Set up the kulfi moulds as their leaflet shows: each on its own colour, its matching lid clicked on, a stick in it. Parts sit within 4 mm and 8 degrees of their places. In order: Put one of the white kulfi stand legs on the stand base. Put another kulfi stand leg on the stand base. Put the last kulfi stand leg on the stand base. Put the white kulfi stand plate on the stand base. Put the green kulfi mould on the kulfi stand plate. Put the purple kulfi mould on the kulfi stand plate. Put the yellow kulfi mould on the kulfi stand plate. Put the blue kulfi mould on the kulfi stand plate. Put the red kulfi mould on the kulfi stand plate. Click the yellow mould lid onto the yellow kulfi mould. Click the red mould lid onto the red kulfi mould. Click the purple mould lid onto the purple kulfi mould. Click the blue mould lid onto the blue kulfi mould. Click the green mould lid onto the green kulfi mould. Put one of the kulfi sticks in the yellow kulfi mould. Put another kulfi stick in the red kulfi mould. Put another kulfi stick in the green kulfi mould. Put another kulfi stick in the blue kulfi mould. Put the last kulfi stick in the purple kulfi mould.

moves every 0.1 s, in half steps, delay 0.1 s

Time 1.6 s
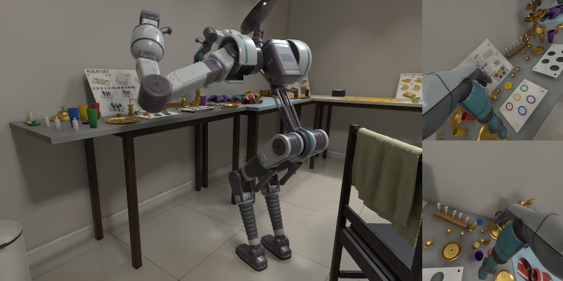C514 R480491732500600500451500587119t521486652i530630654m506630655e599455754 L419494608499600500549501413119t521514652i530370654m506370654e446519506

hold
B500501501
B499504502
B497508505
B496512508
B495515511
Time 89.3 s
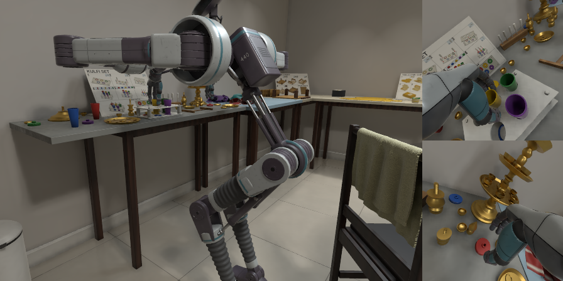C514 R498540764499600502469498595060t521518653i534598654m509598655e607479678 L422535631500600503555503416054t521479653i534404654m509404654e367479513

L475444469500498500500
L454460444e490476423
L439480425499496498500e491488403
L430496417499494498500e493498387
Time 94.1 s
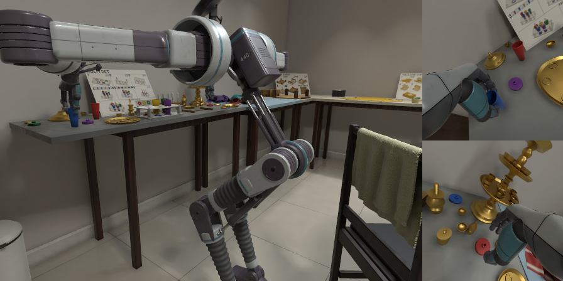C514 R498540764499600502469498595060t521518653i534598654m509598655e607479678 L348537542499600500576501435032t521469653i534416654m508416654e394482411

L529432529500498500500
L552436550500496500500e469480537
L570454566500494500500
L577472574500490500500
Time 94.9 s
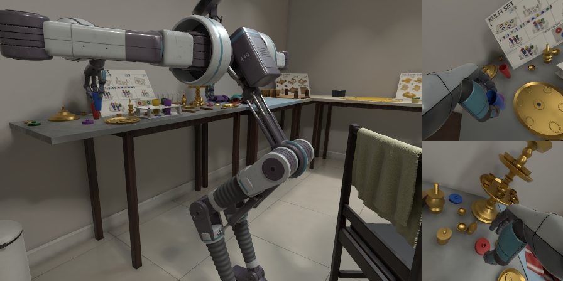C514 R498540764499600502469498595060t521518653i534598654m509598655e607479678 L372522564499600500583501444032t521469653i534416654m508416654e377476436

L582494577500486500500
L580494577500484500500
L581496576500484500500e462482638
L581494576498484501500e469476645
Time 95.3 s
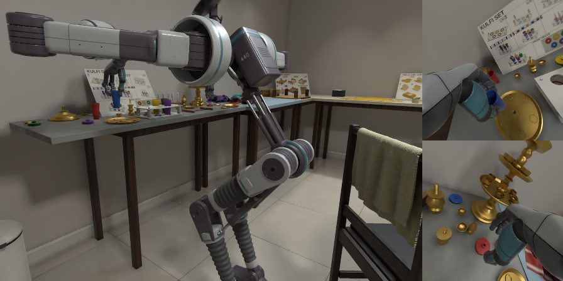C514 R499540764499600502469498595060t521518653i534598654m509598655e607479678 L389520580499600501588502453032t521469653i534416654m508416654e368472462

L582494577498484501500e478474651
L582494577500486500500e489476651
Re501500502 L582494577500486500500e504444648
L581494576500486500500e522408646
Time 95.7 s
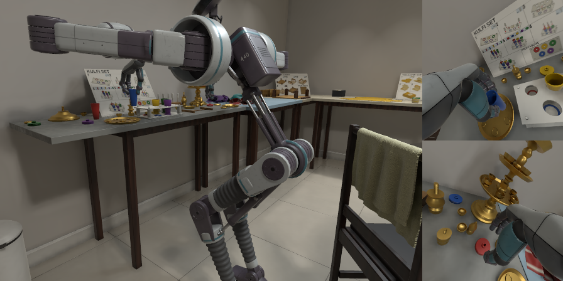C514 R498540764499600502469498595060t521518653i534598654m509598655e607479678 L406519595498600501593502463032t521469653i534416654m508416654e366465494

L580490574498488501500e538384638
L579492572500488500500e546398628
L567496561500490500500e546424606
L548492547e536454577
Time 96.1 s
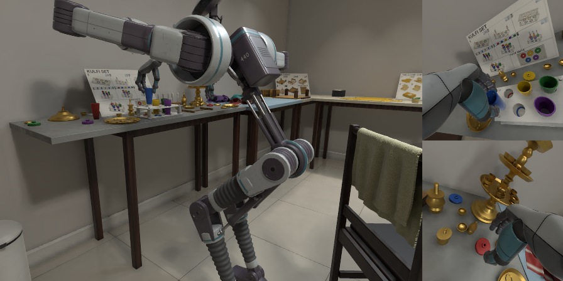C514 R499540764499600502469498595060t521518653i534598654m509598655e607479678 L423518610498600501596502472032t521469653i534416654m508416654e375445520

L525496524500498500500e519480540
L507498507
hold
hold
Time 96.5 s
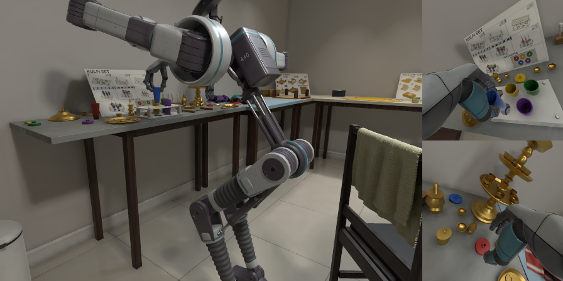C514 R498540764499600502469498595060t521518653i534598654m509598655e607479678 L428518615498600501596502474032t521469653i534416654m508416654e377442525

L500516500501500497500
L500534500
L499546498
L499546498
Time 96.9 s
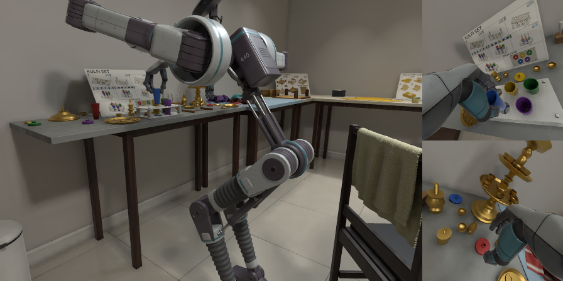C514 R499540764499600502469498595060t521518653i534598654m509598655e607479678 L428522615499600501596501474032t521469653i534416654m508416654e376446526

L501546497e496520508
L502544499
L500538500
L500534500
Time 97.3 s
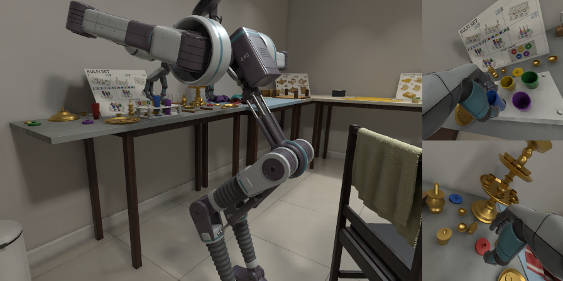C514 R499540764499600502469498595060t521518653i534598654m509598655e607479678 L428531615499600501596501474032t521469653i534416654m508416654e375451528

L500526500
L500518500
hold
hold
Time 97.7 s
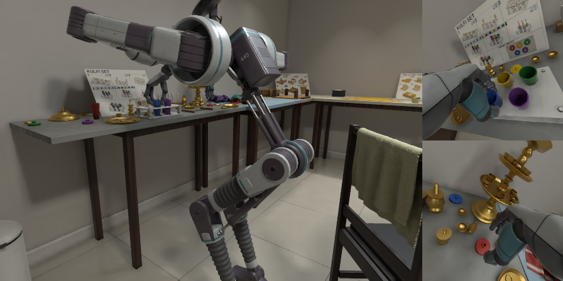C514 R499540764499600502469498595060t521518653i534598654m509598655e607479678 L427536615499600501596501474032t521469653i534416654m508416654e375454529

hold
Lt501480495i498511497m501509497
L500500500t500493499i499504499m500503499
Lt500501500i500499500m499500500
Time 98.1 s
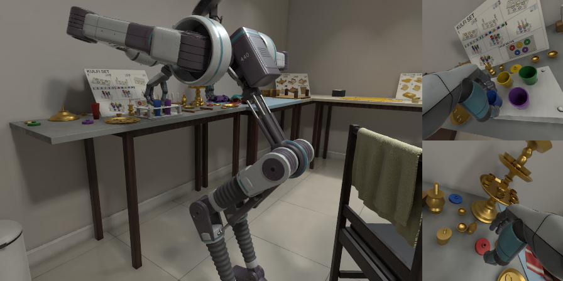C514 R499540764499600502469498595060t521518653i534598654m509598655e607479678 L428536615499600501596501474033t521469653i534416654m509415654e375454529

Lm499499500
Lt501500500i500499500m500499500
Lt501500500i500499500
Lt500502500i500497500m500497500
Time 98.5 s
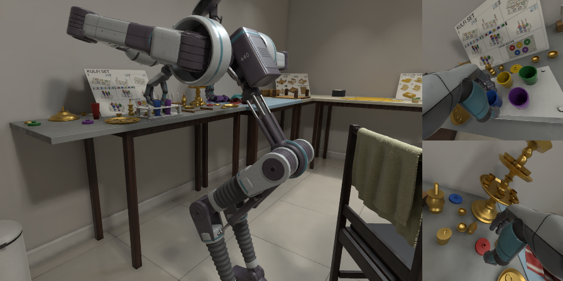C514 R498540764499600502469498595060t521518653i534598654m509598655e607479678 L427536615499600501596501474037t521471653i534414654m508414654e375454529

L500496500t500507500i500492500m500493500
L500474500t500509500i500491500m501490500e504480495
L496452498t500501500i499499500m501498500e503466483
L474444493500504500500t500501500i499499500m501499500
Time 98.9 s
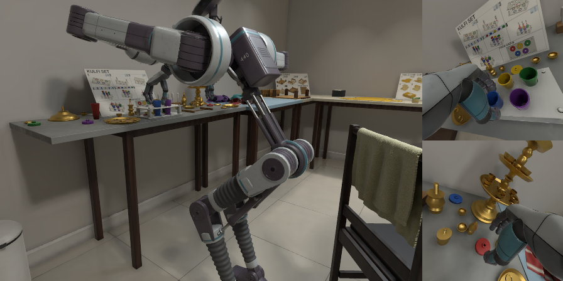C514 R498540764499600502469498595060t521518653i534598654m509598655e607479678 L427531615499600501596501474052t521478653i534406655m509406654e376450527

L446452488499508498500t500503500i500497500m500498500
L417472483499512498500i500495500
L399492478500516500500e473510393
L392502475500520500500e476512384
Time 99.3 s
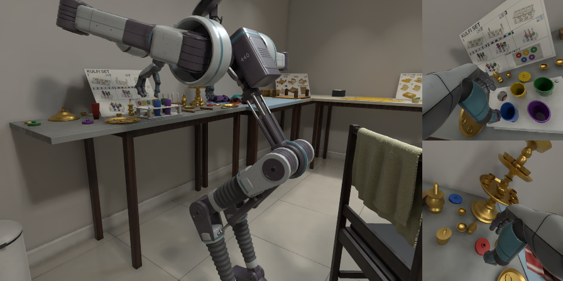C514 R498540764499600502469498595060t521518653i534598654m509598655e607479678 L412525612499600500594501466056t521480653i534404654m509404654e371449510

L392502475502522499500m500499500e483520387
L394502477502524499500e487526389
L394502477500524500500e491524396
L392504475501524502500e497526404
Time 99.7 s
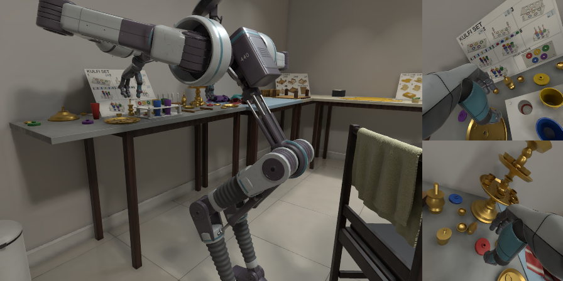C514 R499540764499600502469498595060t521518653i534598654m509598655e607479678 L390525607500600499587500451057t521481653i534403654m509403654e368453488

L392504475503524501500e501526411
L391504476503524501500e504522418
L392502475502522499500
L394502477500520500500
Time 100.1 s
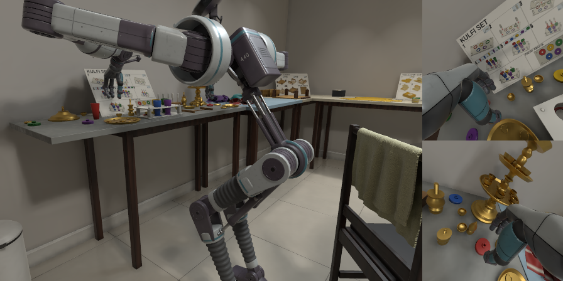C514 R498539764499600502469498595060t521518653i534598654m509598655e607479678 L368525603500600500577500437057t521481653i534403654m509403654e369458471

L396504477501518502500
L411502482503514501500
L434502484503510501500e505508478
L466502492
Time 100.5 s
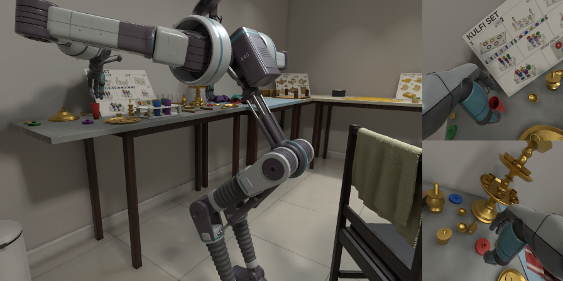C514 R498540764499600502469498595060t521518653i534598654m509598655e607479678 L350526599500600500570500429057t521481653i534403654m509403654e369461464

L489500498
hold
hold
L500518500
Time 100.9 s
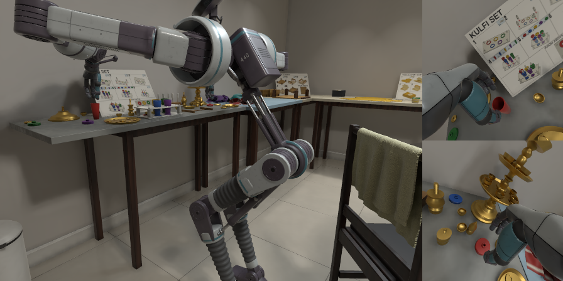C514 R499540764499600502469498595060t521518653i534598654m509598655e607479678 L349526598499600500570501428057t521481653i534403654m509403654e370461463

L499536498
L499548498
L500546500t501498500i500502500m500501500
L502538499t501495500i500505500m500505500
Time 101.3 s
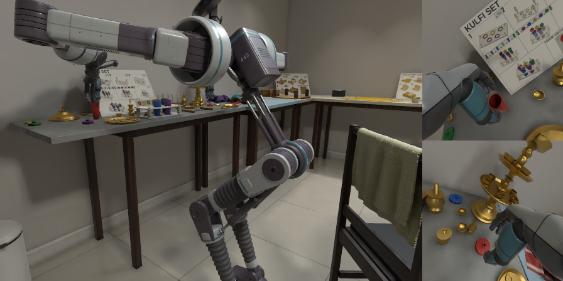C514 R498540764499600502469498595060t521518653i534598654m509598655e607479678 L348534598499600500570501428057t521481653i534403654m509403654e369465463

L502528499t500491500i500508500m500508500e499502506
L500514500t500489500i500510500m500511500e499498503
L501504502500500500500t500490500i500511500m500511500
Lt500499500i500501500m500501500
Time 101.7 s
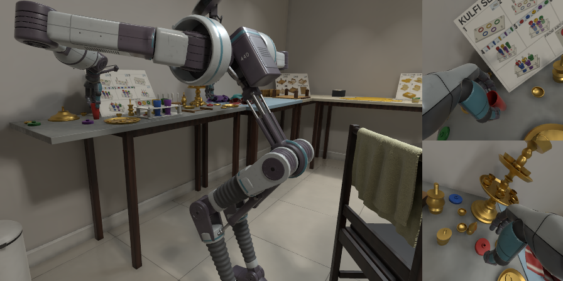C514 R499540764499600502469498595060t521518653i534598654m509598655e607478678 L348537598499600500570501428037t521471653i534413655m509414654e369466464

Lt501491498i499504499m500503499
Lt502479494i499508497m500507496
Lt503473492i499513496m500512495
hold
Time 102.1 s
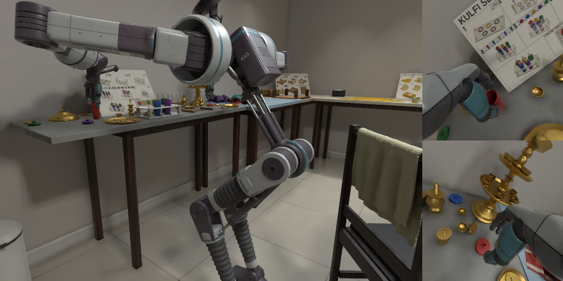C514 R498540764499600502469498595060t521518653i534598654m509598655e607478678 L349538598499600500570501428034t522468652i534414654m509415653e369466464

Lt502475493i498515497m499513496
hold
hold
hold
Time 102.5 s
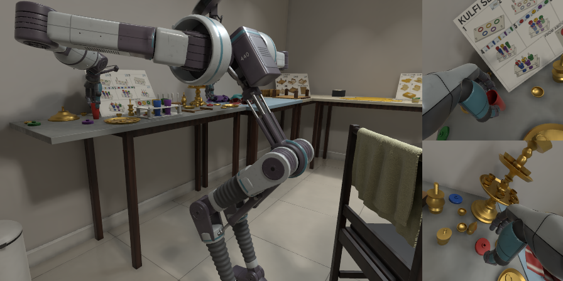C514 R498540764499600502469498595060t521518653i534598654m509598655e607478678 L349538598499600500570501428033t522468652i534414654m508416653e369466464

hold
L500474500
L507446503
L525422510
L546420515500502500500e505460511
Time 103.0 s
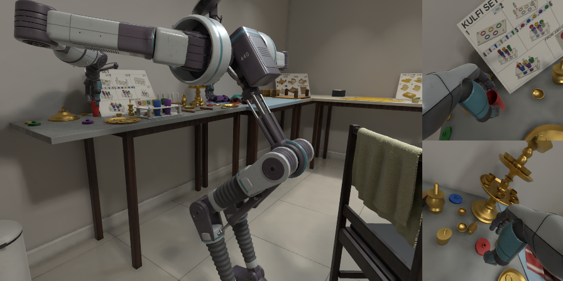C514 R498540764499600502469498595060t521518653i534598654m509598655e607478678 L349531599499600500570501429033t522468652i534414654m508416653e369463463

L569438524500506500500e503462519
L585462530500510500500e501470531
L594482534500512500500
L599492533500514500500
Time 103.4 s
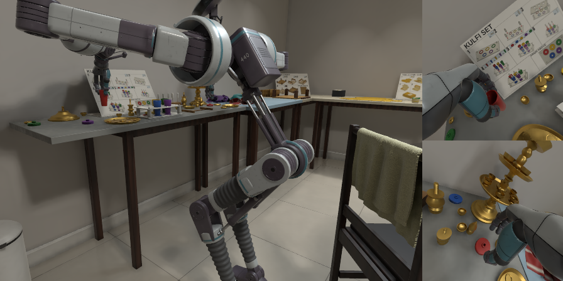C514 R499540764499600502469498595060t521518653i534598654m509598655e607479678 L365519604499600501566501425033t522468652i534414654m508416653e369457468

L599496533500514500500
L600496535500514500500e498480547
L599496533500514500500
L600494535500514500500
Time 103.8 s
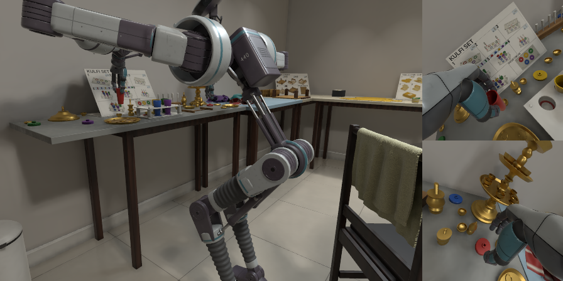C514 R498540764499600502469498595060t521518653i534598654m509598655e607479678 L385519610498600501559502419033t522468652i534414654m508416653e369453478

L599496533501512497500e500486558
L596496533502512499500e502484561
L580496526500510500500t501474493m500511497e503482551
L560498518500506500500
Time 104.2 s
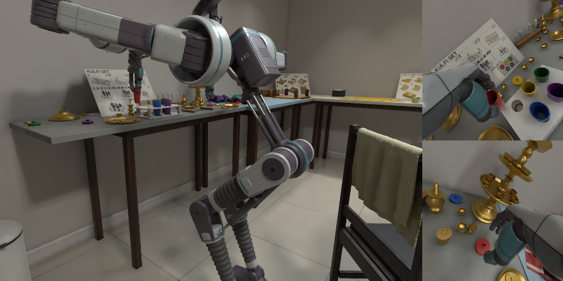C514 R498540764499600502469498595060t521518653i534598654m509598655e607479678 L405518617498600502551503414033t522468652i534414654m508416653e369450490

L531500511
hold
hold
hold
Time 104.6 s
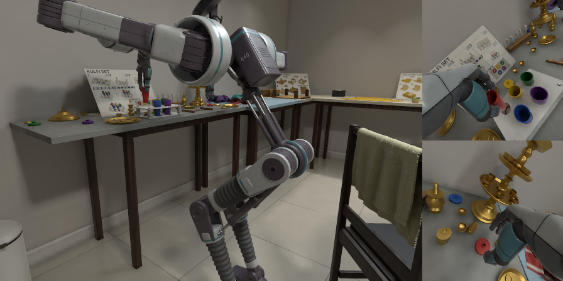C514 R498540764499600502469498595060t521518653i534598654m509598655e607479678 L411518619498600502550502413033t521468653i534414655m508415654e369450493

L499520498502502499500
L499540498
L499556498e492530503
L499558498e493526504
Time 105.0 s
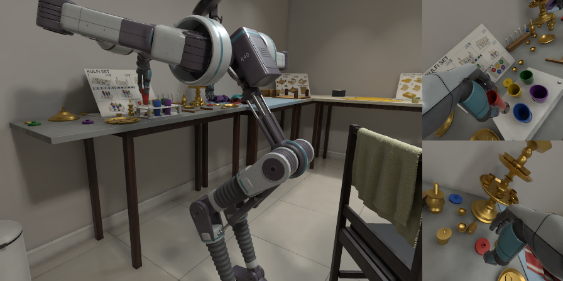C514 R499540764499600502469498595060t521518653i534598654m509598655e607479678 L411523618499600502549503413033t521468653i534414655m508415654e368454493

L500554500e493526504
L500548500e493528504
L500536500e495520503
L500526500
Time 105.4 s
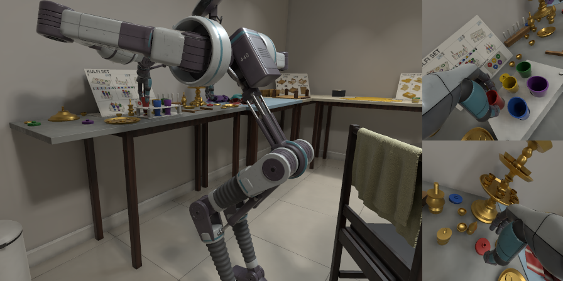C514 R499540764499600502469498595060t521518653i534598654m509598655e607479678 L411534619499600502549503413033t521468653i534414655m508415654e367459494

hold
L500504500
hold
hold
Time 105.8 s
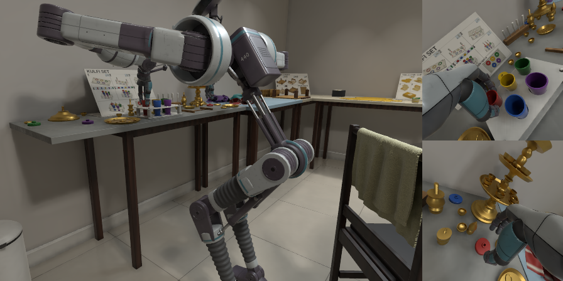C514 R499540764499600502469498595060t521518653i534598654m509598655e607479678 L411535619499600503549503413033t521468653i534414655m508415654e367460494

L500502500t501487497i499508498m500506498
L500500500t501500500i500501500m500501500
Lt500501500i500499500m500499500
hold
Lt500499500i500499500m500499500
Lt500501500i500499500m500499500
Lt500505500i500495500m500495500
L500496500t500509500i500490500m500490500
